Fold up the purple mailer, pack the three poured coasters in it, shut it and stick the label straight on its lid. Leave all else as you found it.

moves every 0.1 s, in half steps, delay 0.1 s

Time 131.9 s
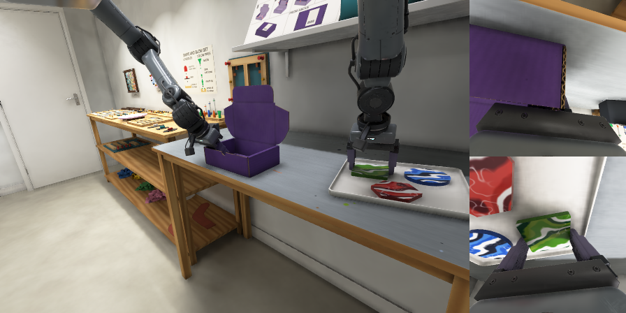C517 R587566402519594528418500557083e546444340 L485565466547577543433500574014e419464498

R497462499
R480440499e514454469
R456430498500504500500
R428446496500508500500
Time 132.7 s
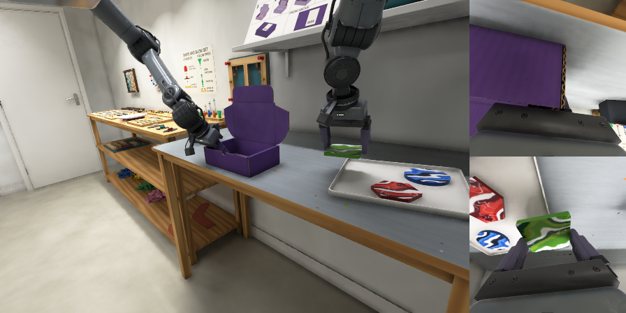C517 R562549402522594526422501563083e547433326 L485565466547577543433500574014e419463498

R395488501500510500500e498508494
R395490507501510502500e497516514
R400492524501508502500e501520534
R409494542500508500500e501528562
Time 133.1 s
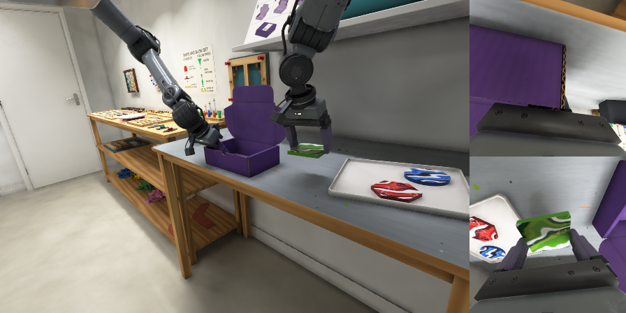C517 R542547403524594525427500568083e547435327 L485565466547577543433500574014e419463498

R416496559500510500500
R425498572500508500500
R427502576498506501500e483542604
R430500579e475538606
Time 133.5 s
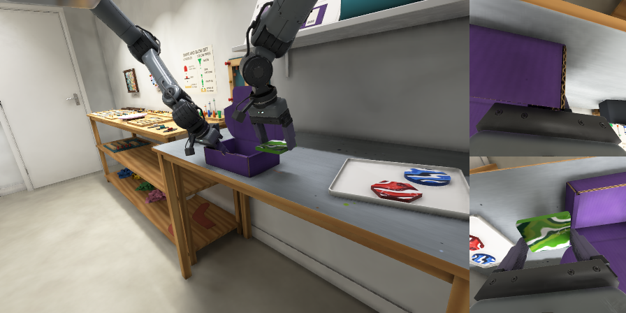C517 R524546415525594524431500572083e546443343 L485565466547577543433500574014e419463498

R430500579e467536601
R430504579e459534598
R434506578e451542582
R448506564e452546553
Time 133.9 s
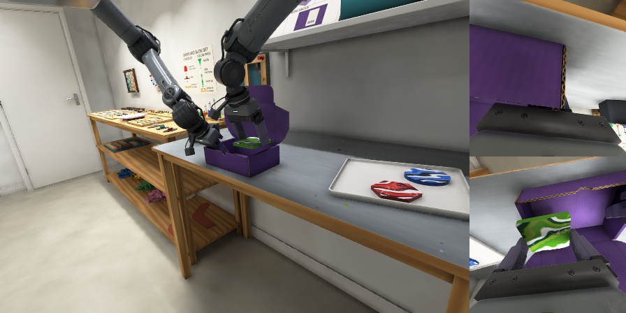C517 R508546433525594523432500573083e539451365 L485565466547577543433500574014e419463498

R462508545e460542529
R480506525e474530510
R491504510e487518499
hold
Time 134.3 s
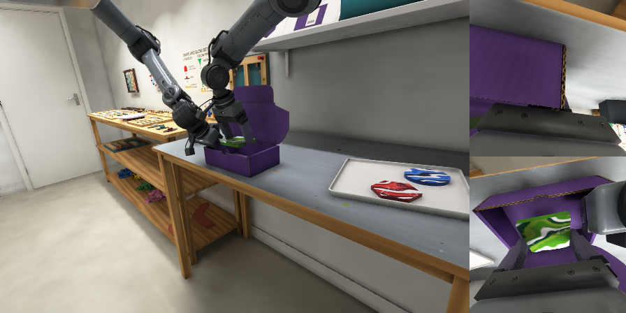C517 R499548444525594523432500573083e530460373 L485565466547577543433500574014e419463498

hold
R502500499
hold
R502506499
R504534499500502500500
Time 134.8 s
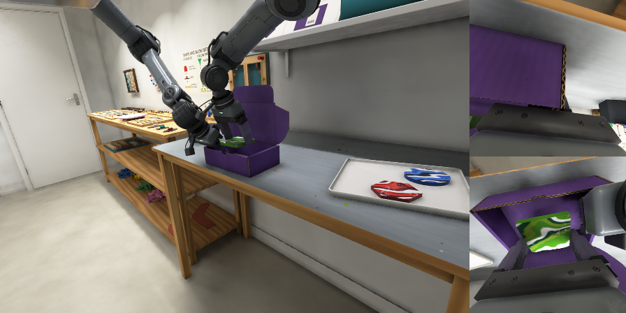C517 R499548444525594523432500573083e530460373 L485565466547577543433500574014e419463498

R506564500500504500500
R502576493
R494570490e484514508
R490558485e485510512
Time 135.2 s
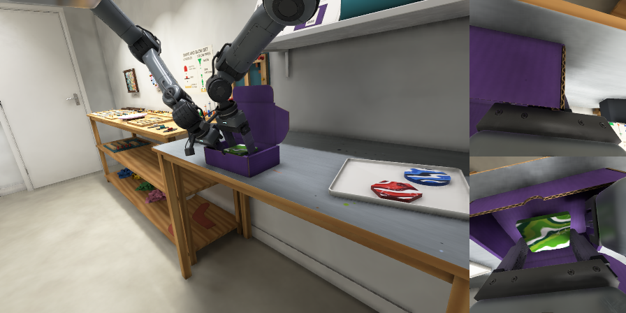C517 R501557446525594524435498576083e528463372 L485565466547577544433498575014e419463498

R486546482e487510511
R486534480
R485528478496492491511
R492508497
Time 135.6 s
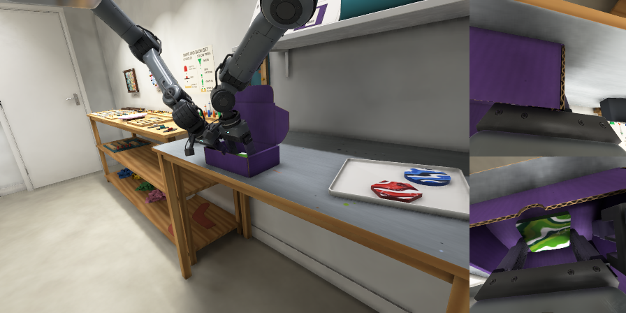C517 R500566444524594522434499575083e526465374 L485565466547577543433499574014e419463498

hold
hold
hold
hold
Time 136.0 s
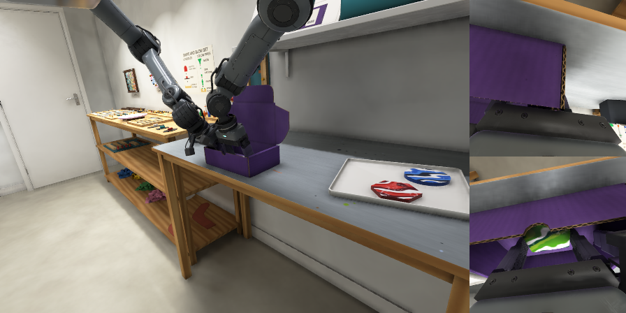C517 R500566444526594523434500575090e526465374 L485565466547577543433500574014e419463498

hold
hold
R496474501
R495444498
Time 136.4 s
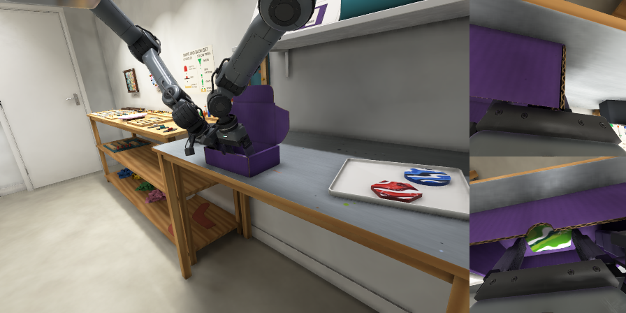C517 R500566444525594523433500575093e526464374 L485565466547577543433500574014e419463498

R501416491e521482487
R511408479e529476480
R539432452e539474452
R559466427498504501500e545472424
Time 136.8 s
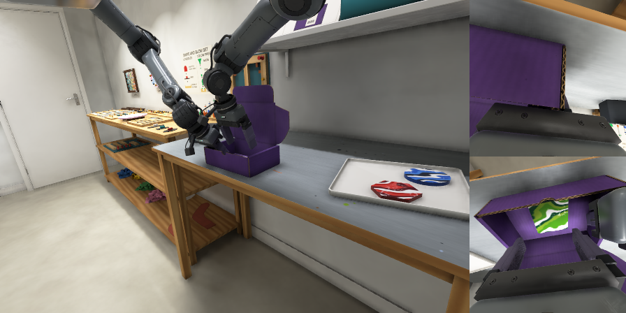C517 R503548438526594523433500575094e533460367 L485565466547577543433500574014e419463498

R569486415498508501500e542470410
R570494416500510500500e536468406
R573500418500510500500e530466407
R573502418500512500500e523464407
